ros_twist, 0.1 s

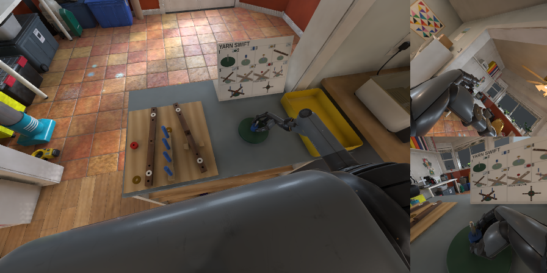R 454 -371 45, 4 73 -68, 100 -4 3, 26, tips 17 25 124, 25 68 124, 6 66 124, -14 42 56. L 436 461 693, 99 -13 1, -13 -96 -24, 96, tips 17 13 122, 29 -106 123, 6 -107 125, -18 -107 121. Base. Head -13 62. Camera 112 -15 697, 46 -11 -88, -23 -97 0

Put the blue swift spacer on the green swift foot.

right_twist: {linear: {x: 0.000, y: 0.000, z: 0.000}, angular: {x: 0.00, y: 0.00, z: 0.00}}
right_gripper: {position: 0.027}
right_thumb: {thumb_x: 0.000, thumb_y: 0.000, thumb_z: 0.000}
right_index: {index_x: 0.000, index_y: 0.000, index_z: 0.000}
right_middle: {middle_x: 0.000, middle_y: 0.000, middle_z: 0.000}
right_ring: {ring_x: 0.000, ring_y: 0.000, ring_z: 0.000}
left_twist: {linear: {x: 0.000, y: 0.000, z: 0.000}, angular: {x: 0.00, y: 0.00, z: 0.00}}
left_gripper: {position: 0.096}
left_thumb: {thumb_x: 0.000, thumb_y: 0.000, thumb_z: 0.000}
left_index: {index_x: 0.000, index_y: 0.000, index_z: 0.000}
left_middle: {middle_x: 0.000, middle_y: 0.000, middle_z: 0.000}
left_ring: {ring_x: 0.000, ring_y: 0.000, ring_z: 0.000}
cmd_vel: {linear: {x: 0.000, y: 0.000}, angular: {z: 0.00}}
head: {pan: 0.00, tilt: 0.00}
